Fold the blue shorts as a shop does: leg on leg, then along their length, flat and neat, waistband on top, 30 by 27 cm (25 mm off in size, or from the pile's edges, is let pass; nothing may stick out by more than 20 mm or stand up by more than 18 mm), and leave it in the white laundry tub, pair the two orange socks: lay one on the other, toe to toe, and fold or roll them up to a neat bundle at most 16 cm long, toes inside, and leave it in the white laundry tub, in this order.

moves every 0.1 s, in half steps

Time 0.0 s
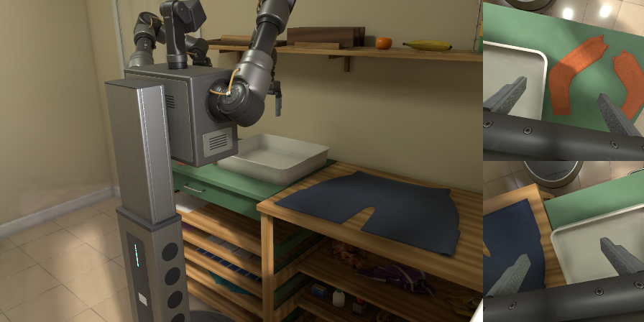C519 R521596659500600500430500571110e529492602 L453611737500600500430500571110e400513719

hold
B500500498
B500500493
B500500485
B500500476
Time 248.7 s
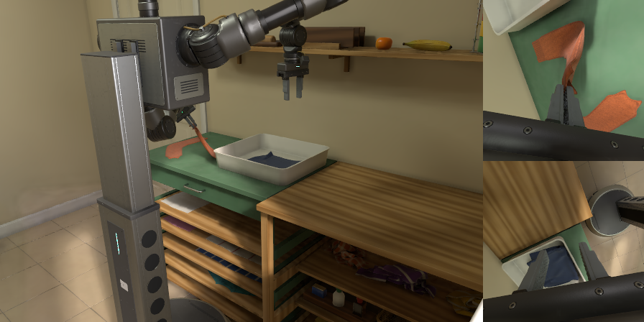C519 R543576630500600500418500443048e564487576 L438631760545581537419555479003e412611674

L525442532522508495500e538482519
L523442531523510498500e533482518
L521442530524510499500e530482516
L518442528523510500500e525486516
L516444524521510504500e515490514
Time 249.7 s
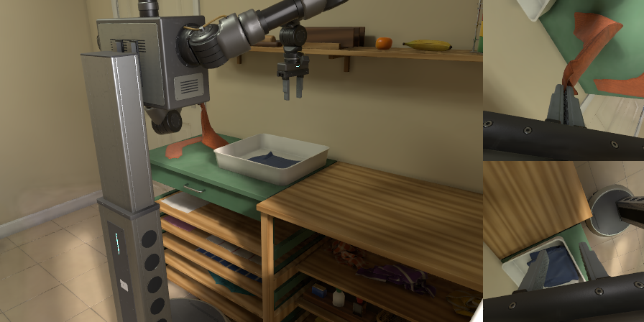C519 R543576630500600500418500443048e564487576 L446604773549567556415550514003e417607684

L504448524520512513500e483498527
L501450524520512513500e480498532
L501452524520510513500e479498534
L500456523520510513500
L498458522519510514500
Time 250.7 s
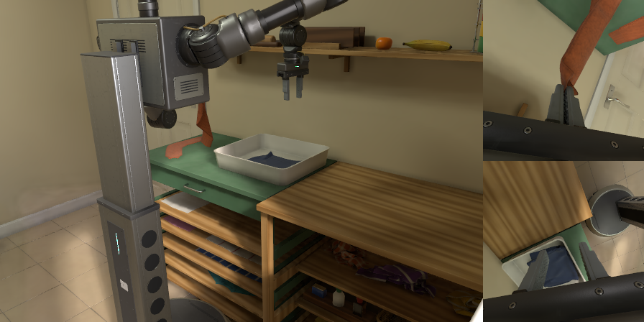C519 R543576630500600500418500443048e564487576 L446584784546558567411524540003e410604697

L497474512512506507500
hold
hold
hold
L498500499
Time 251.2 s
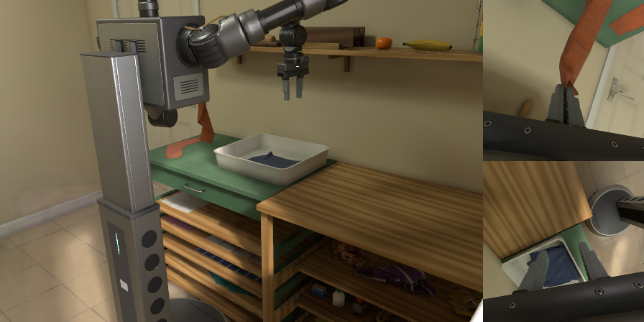C519 R543576630500600500418500443048e564487576 L445580785546556569412519543003e411603699

hold
hold
hold
hold
hold
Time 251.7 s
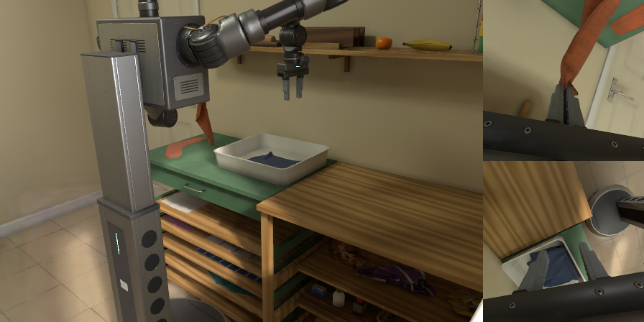C519 R543576630500600500418500443048e564487576 L445581785546556569412519543003e411603699

hold
hold
hold
hold
hold
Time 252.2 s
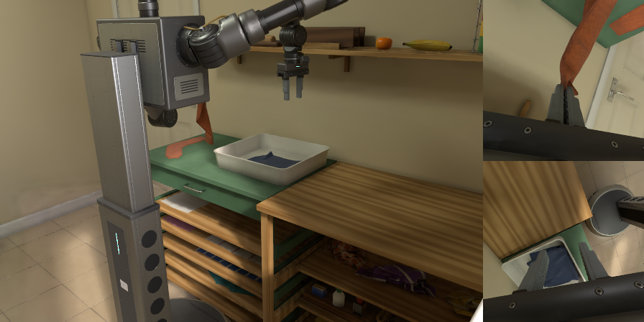C519 R543576630500600500418500443048e564487576 L445581785546556569412519543003e411603699

hold
hold
hold
hold
hold
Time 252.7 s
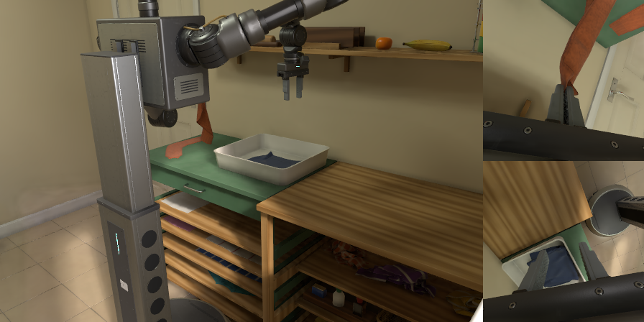C519 R543576630500600500418500443048e564487576 L445581785546556569412519543003e411603699

hold
hold
hold
hold
hold
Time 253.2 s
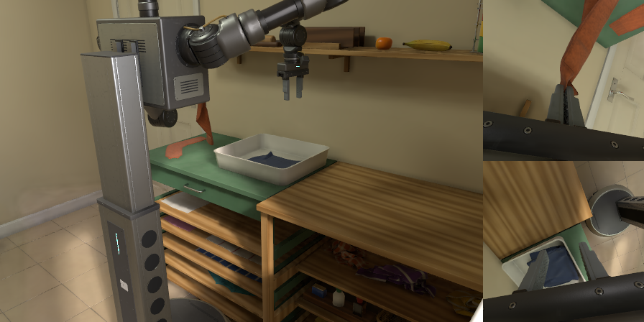C519 R543576630500600500418500443048e564487576 L445581785546556569412519543003e411603699

hold
hold
hold
hold
hold
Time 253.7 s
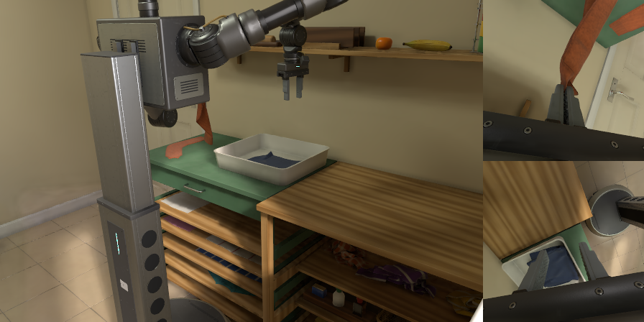C519 R543576630500600500418500443048e564487576 L445581785546556569412519543003e411603699

hold
hold
hold
hold
hold
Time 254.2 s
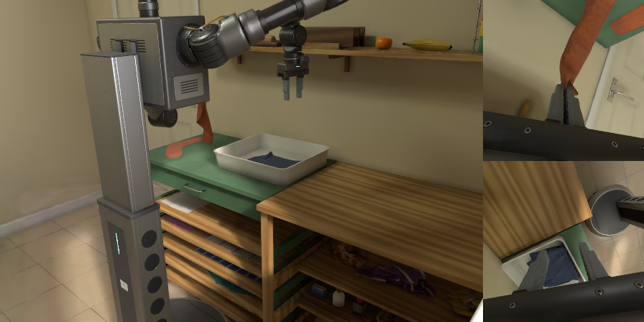C519 R543576630500600500418500443048e564487576 L445581785546556569412519543003e411603699

hold
hold
hold
hold
hold
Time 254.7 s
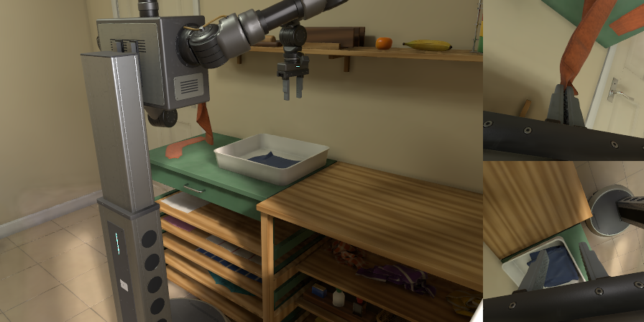C519 R543576630500600500418500443048e564487576 L445581785546556569412519543003e411603699

hold
hold
hold
hold
hold
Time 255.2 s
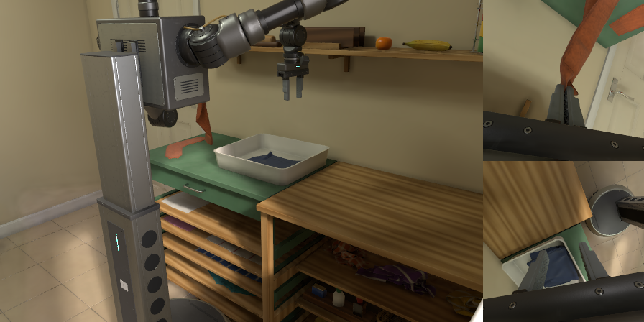C519 R543576630500600500418500443048e564487576 L445581785546556569412519543003e411603699

hold
hold
hold
hold
hold
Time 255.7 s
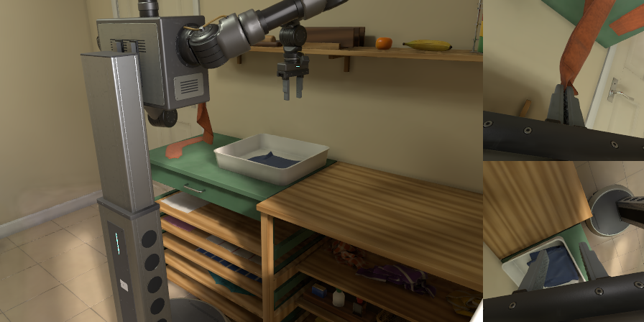C519 R543576630500600500418500443048e564487576 L445581785546556569412519543003e411603699

hold
L497498505503502507500
L495496511505506510500
L491496518509508515500
L493496519511508516500
